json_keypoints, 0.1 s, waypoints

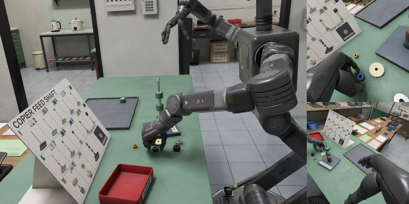R 375 -192 338, -16 39 -91, 92 39 0, 96, tips 15 -12 123, 21 106 124, 4 106 125, -13 107 122, -28 104 102. L 463 295 19, -2 -17 -98, -99 13 0, 18, tips 15 -24 124, 15 -70 125, 7 -43 74, -10 -41 65, -21 -39 59. Base. Camera 364 1199 540, 10 -93 -35, -99 -8 -6
{"right": {"points": [394.3, -238.6, 446.9, 321.3, -215.2, 337.8, 427.9, -169.4, 338.0], "thumb": [15.0, -12.0, 123.1], "index": [21.1, 105.7, 124.2], "middle": [4.0, 106.3, 125.3], "ring": [-12.5, 106.7, 121.6], "little": [-28.1, 104.4, 102.2]}, "left": {"points": [465.6, 316.0, 136.7, 444.1, 297.6, 18.5, 482.1, 292.5, 18.6], "thumb": [14.8, -23.7, 123.8], "index": [15.3, -70.4, 125.0], "middle": [6.7, -43.5, 74.3], "ring": [-9.9, -40.7, 65.0], "little": [-21.4, -39.5, 58.8]}, "base": [0.0, 0.0, 0.000]}

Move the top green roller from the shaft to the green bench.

{"right": {"points": [394.2, -239.4, 446.8, 321.1, -215.9, 337.8, 427.7, -170.1, 338.0]}, "left": {"points": [465.8, 315.4, 153.4, 444.5, 297.8, 35.1, 482.4, 292.7, 35.2], "thumb": [14.9, -23.4, 123.8], "index": [15.2, -70.3, 125.0], "middle": [6.7, -43.6, 74.5], "ring": [-10.0, -40.2, 65.3], "little": [-20.8, -39.5, 59.1]}, "base": [0.4, -0.7, -0.001]}
